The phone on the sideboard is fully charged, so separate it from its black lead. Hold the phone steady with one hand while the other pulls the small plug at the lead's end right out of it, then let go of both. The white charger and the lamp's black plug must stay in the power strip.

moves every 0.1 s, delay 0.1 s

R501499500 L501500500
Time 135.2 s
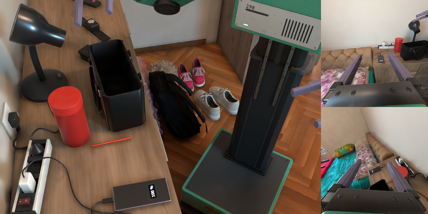C547 R459607428505530405410542509080e507636506 L573622366404517478478501598080e653649436

Re499503495
Re498508487
Re497510481 L501499500
Re497510478
R502500499501500500460e497508479 L500500500
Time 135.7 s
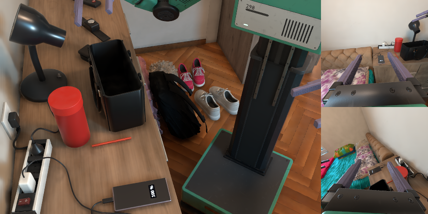C547 R459607428505529405410542509080e506638501 L573622366404517478478501598080e653649436

R503502493504502499460e497504488 L495502500501500496500
R504505484507505497460 L487504500502500492500
R506509472511508496460 L477508500503501488500
R508513463514509496481 L469510499504501485500
R509515458515510495500 L466511498504501483500
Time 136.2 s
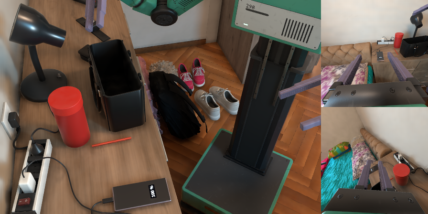C547 R461610419498541409413544522021e504639496 L565625366407531480479501598080e656649426

R509516458514511495500 L465512498503501483500e488493428
R509516459513512495500 L466512498503500483500e475491433
R509515460513512496500 L467511499504500483500e465489439
R509516461513512496500e471468483 L468512500504500483500e457487448
R508517462513513496500e474472471 L467512500504501483500e451487458
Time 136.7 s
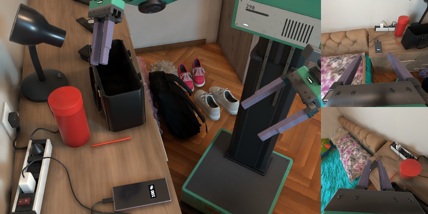C547 R465619396486565425425542550021e493628494 L546631364421559483480501598080e647645390

R507518462513514497500e481482458 L467512499504501484500e448486468
R507519462512514498500e489493447 L467513499504501484500e448484476
R508519462512513498500 L468513501504501483500e449482483
R508520463512514498500 L469513502503501484500e453477485
R508522465512514499500 L468514501502501487500e462477489
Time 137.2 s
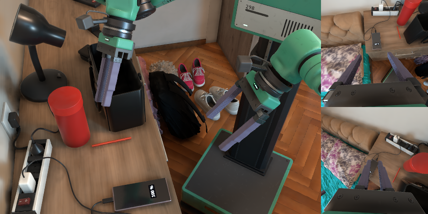C547 R468630375474581448443530576021e484620471 L527639364443582489481500598080e620637374

R508525466512514500500 L468515500502501491500e467483496
R507528468511514500500e511483453 L469516500
R505531471511515501500e511476458 L470518500500500499500
R500530480511515501500e514478462 L474519500
R499527489510514501500e517483466 L481518501
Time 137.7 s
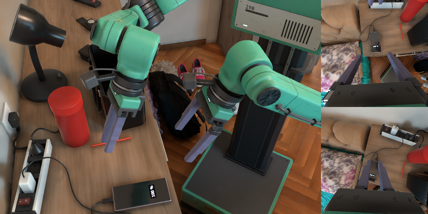C547 R470646358464590476467511594021e490613444 L510648363454588491481500598080e603629373

R499520495508511501500e516487474 L488514501
R499513500506508502500e512490482 L494510501
R500507502503504501500 L498505502
hold
hold
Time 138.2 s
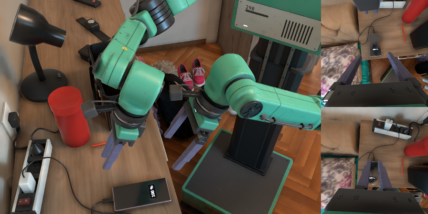C547 R468654356461592493481500598021e496607433 L505654363453588491481500598080e600630375

hold
hold
hold
R502498501 L502499500
R502498502 L502498501
L502498501
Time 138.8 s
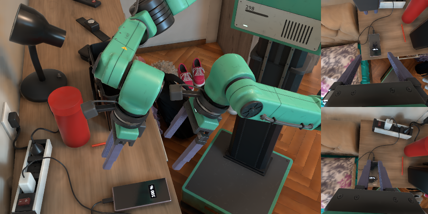C547 R469654356461592493481500598021e496607433 L506654363453588491481500598080e600630375

hold
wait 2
R502503501e502503498 L501503501e500503500
R502509501e502509498 L501509501e500509500
R501516501e502516498 L501516501e500516500
R501522501e502520498 L501522500e500521500
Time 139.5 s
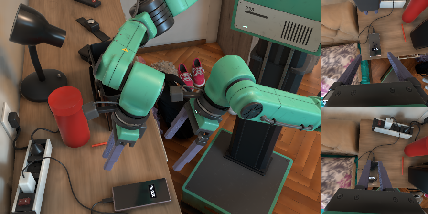C547 R469656356461592493481500598021e496609433 L506656363453588491481500598080e600632375

R501525501e502523498 L501526500e501523501
R501522501e502521498 L501523501e500521501
R501518501e501518498 L501518501e499519500
R501518501e501519498 L501518501e499520500
R501519501e502521498 L501519501e499520500
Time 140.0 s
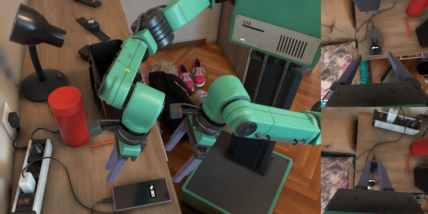C547 R469668356461592493481500598021e496620433 L506669363453588491482500598080e601643375

R501519501e502520498 L501520501e500520500
R501518501e501519498 L501519501e500519500
R501518501e501519498 L501518501e499519500
R501519501e501519498 L501518501e499519500
R501518501e501519498 L501518500e499519500
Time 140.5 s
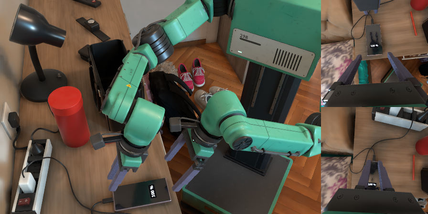C547 R469679356461592493481500598021e496631433 L506680363453588491481500598080e601654375

R500516501e501518498 L501516500e499519499
R501511501e501515498 L501511501e498515499
Le498507499
hold
hold
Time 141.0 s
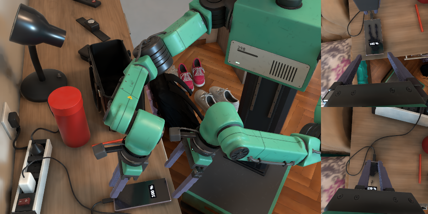C547 R469686356461592493481500598021e496639433 L506687363453588491481500598080e600663375

hold
L501500500
R500501500 L500501500
R498506500 L497506500
R495512500500500501500e501497498 L493512499
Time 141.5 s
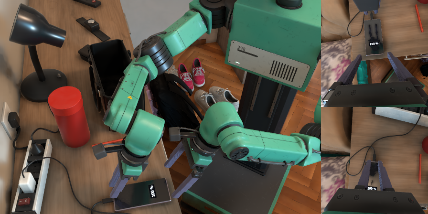C547 R469687356461592492481500598021e496639433 L505687363453588491481500598080e600662375

R492518499 L490517498500499500500
R491519499 L490519498
R494516499 L492516499
R496511500 L495511500500500501500
R498507500 L497507500
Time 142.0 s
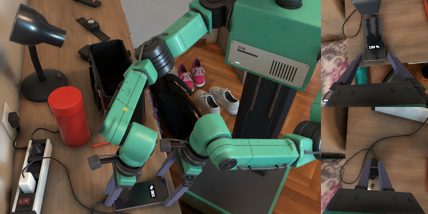C547 R464696355460591493481499598021e497640432 L500696362453588491481500598080e598663377

R499504500 L498504500
hold
hold
R501499501500500500485 L501500500500500500482
hold
R501499501
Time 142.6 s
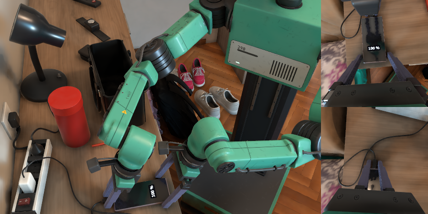C547 R464698355460591493481500598021e497641431 L499698362453588491481500598080e597663378

L501499501
hold
hold
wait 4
R498499501
R495499500
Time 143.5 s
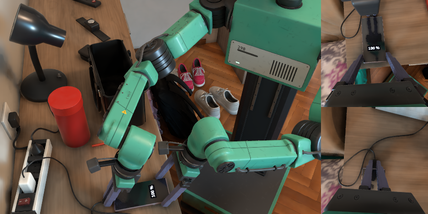C547 R464698355460592493481499598011e497641431 L499698362453588491481500598071e597663378

R491499499
R487499498
R485499498
R485499497
R486499497 L501499501
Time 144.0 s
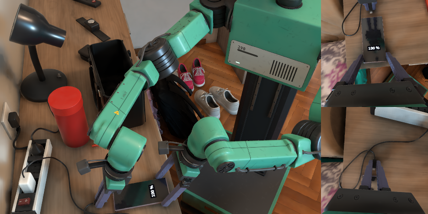C547 R457698354461592493481499598011e499638429 L499698362453588491481500598071e597663378

R489499499
R495499500
hold
hold
hold
hold
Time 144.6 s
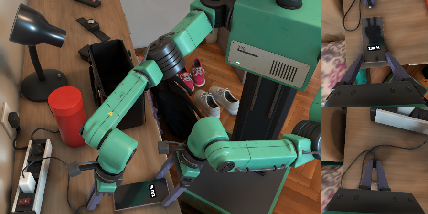C547 R453698352460591493481500598011e503634425 L499698362453588491481500598071e597663378

hold
R502499503
R502499504
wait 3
R501499502500500500510 L501499501500500500510
hold
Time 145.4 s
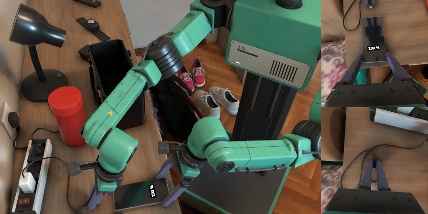C547 R453698353460592493481500598011e502635426 L499698362453588491481500598071e597663378

hold
R502499502
R502497502 L501498500
R502490502 L501491500
R503481502 L503482501
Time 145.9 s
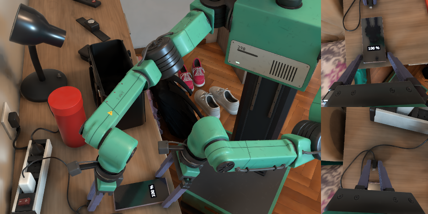C547 R453698353460592493481500598021e502635426 L499698362453588491481500598080e597663378

R506469503 L506469502
R509459504 L510460503e498490494
R512455504 L514457503e499490493
R515457505 L516459503
R514466504 L515467503
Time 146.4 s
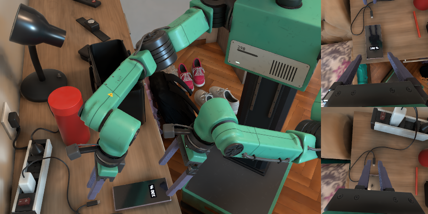C547 R456681354460591492481500598021e498631429 L503681363453588491481500598080e597659375

R510476503 L512478503
R506487502 L507489502
hold
L501499500
hold
